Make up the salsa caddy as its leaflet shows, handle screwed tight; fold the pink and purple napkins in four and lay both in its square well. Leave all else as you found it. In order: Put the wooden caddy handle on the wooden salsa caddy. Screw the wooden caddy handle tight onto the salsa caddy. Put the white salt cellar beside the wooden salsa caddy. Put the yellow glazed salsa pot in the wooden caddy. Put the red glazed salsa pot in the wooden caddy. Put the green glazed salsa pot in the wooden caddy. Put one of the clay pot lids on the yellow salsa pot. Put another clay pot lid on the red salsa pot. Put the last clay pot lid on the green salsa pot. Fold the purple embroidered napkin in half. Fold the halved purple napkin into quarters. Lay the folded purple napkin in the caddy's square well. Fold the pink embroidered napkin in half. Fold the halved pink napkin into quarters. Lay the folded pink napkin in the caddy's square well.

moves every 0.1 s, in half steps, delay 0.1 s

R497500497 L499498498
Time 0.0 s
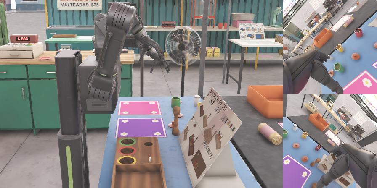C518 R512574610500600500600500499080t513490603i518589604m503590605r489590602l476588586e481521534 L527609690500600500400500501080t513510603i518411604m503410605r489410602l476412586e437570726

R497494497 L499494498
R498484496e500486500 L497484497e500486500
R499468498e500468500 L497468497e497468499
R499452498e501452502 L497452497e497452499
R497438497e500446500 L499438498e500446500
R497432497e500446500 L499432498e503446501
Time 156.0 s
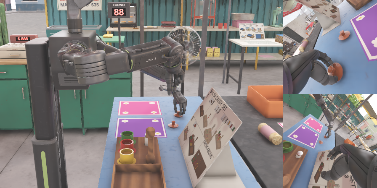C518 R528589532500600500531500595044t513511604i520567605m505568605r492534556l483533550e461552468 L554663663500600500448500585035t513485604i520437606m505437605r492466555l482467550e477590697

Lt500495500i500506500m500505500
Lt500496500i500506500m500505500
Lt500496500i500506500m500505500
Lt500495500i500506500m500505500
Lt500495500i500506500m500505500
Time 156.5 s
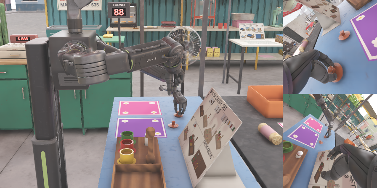C518 R528589532500600500531500595044t513511604i520567605m505568605r492534556l483533550e461552468 L554663663500600500448500585019t513478605i520447606m505445605r492466555l482467550e477590697

Lt500495500m500505500
Lt500499500m500501500
Lt500495498i499504498m500501498r500500499
Lt501493498m500502498r500500497l500500498
L498496501t501492498i499505498m500504499
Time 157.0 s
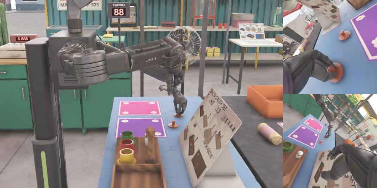C518 R528589532500600500531500595044t513511604i520567605m505568605r492534556l483533550e461552468 L554663663500600500448500585011t513475605i520452606m505450605r492466555l482467550e477590697

L498482501l501500498
L497462499r500500498l501499498
L496434495t501494499m500502499r500500498
L491412489500502500500l500500498
L478408464498504501500r499499499l500500499
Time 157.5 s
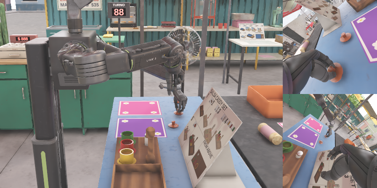C518 R528589532500600500531500595044t513511604i520567605m505568605r492534556l483533550e461552468 L554658662500600501448500585010t513474604i520452605m505451605r492466551l482466546e476588699

L466418436498508501500t501493498m500503499e493460523
L453442407498510501500t501492498i499505499r500499499l500500499e497470514
L442464388500512500500r500499498e504480505
L438478378500514500500l500499499e511490495
L437482375498514501500i498506498
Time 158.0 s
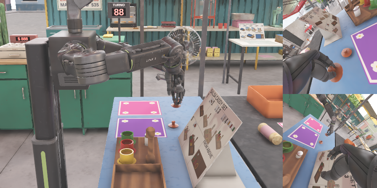C518 R528589532500600500531500595044t513511604i520567605m505568605r492534556l483533550e462552468 L547643649500600500452500588009t513474605i521452606m506451605r492465550l482466545e474580703

L437482375498514501500
L435484376498514501500
L435484376498514501500
L435484376498514501500
L437484375500514500500
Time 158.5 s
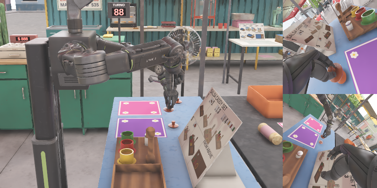C518 R528589532500600500531500595044t513511604i520567605m505568605r492534556l483533550e462552468 L534640624500600500461500592009t512474605i520452606m506451605r492465549l482465544e479581700

L438482377500514500500e549508446
L438482377500514500500e550510439
L436484377498514501500t502493498i499505498e550512430
L436484377498514501500t502494498
L436484377498514501500m500502499r500500501l500501500
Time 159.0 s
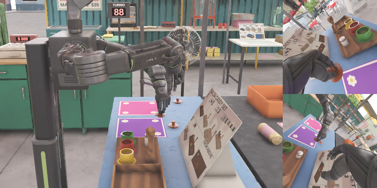C518 R528589532500600500531500595044t513511604i520567605m505568605r492534556l483533550e462552468 L522637598500600501470499596009t513474605i520452606m506451605r492465549l482465544e488583688

L436482377499514498500i499504499l500501501
L438484377499512498500
L438484377499512498500
L436484377498512501500
L437482379498514501500t500492498i499506498m499503499e527506386
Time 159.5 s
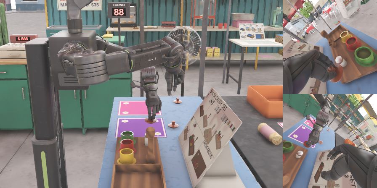C518 R528589532500600500531500595044t513511604i520567605m505568605r492534556l483533550e462552468 L509634572500600501480499598010t513474604i520452606m506451605r492465550l482466545e497587669

L437482379498514501500r500500499l501500499e521500384
L437482379497514499500
L437482379499514498500t501492498l500499499
L437482379499512498500
L437486381497512499500
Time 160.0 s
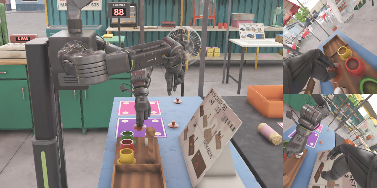C518 R528589532500600500531500595044t513511604i520567605m505568605r492534556l483533550e462552468 L496631546500600501489499599009t513474604i520453606m505451605r492465549l482466544e501588644

L442500392498512501500
L452518410498510501500
L466540436e469528435
L480554463497504499500e466548462
L488558483e464560483
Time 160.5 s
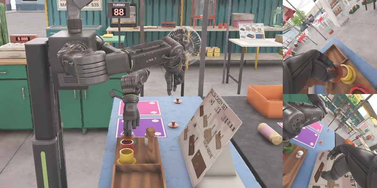C518 R528589532500600500531500595044t513511604i520567605m505568605r492534556l483533550e462552469 L485632525500600501497499600009t513474604i520453606m505451605r492465549l482465544e497589622

L494552496e465560495
L498534501e475542498
Lt501493499e487524499
L499504503t501494499i499505498m500502499
Lr500500501l501501501
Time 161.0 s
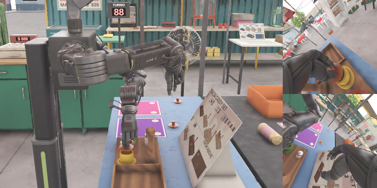C518 R528589532500600500531500595044t513511604i520567605m505568605r492534556l483533550e462552469 L484642522500600500498500600009t513474604i520453606m505451605r492465549l482465544e491599620

hold
hold
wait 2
L498498505
hold
hold
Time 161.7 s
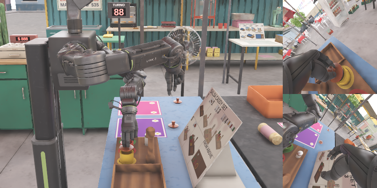C518 R528589532500600500531500595044t513511604i520567605m505568605r492534556l483533550e462552469 L484642523500600500498500600009t512474605i521453606m505451605r492465550l482466545e491599621

hold
hold
L498502501
L498504501
L498508501
L498510501
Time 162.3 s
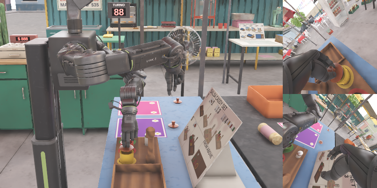C518 R528589532500600500531500595044t513511604i520567605m505568605r492534556l483533550e462552469 L484642523500600500498500600009t512474605i521453606m505451605r492465550l482466545e491600621

L498512501
L498512501
L499512503
L499512503
L499512503
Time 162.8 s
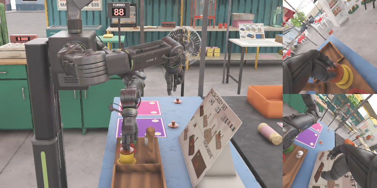C518 R528589532500600500531500595044t513511604i520567605m505568605r492534556l483533550e462552469 L484645523500600500498500600009t512474605i521453606m505451605r492465550l482466545e490601621

L496510502
hold
L498498501
L499498503t502492498
hold
hold
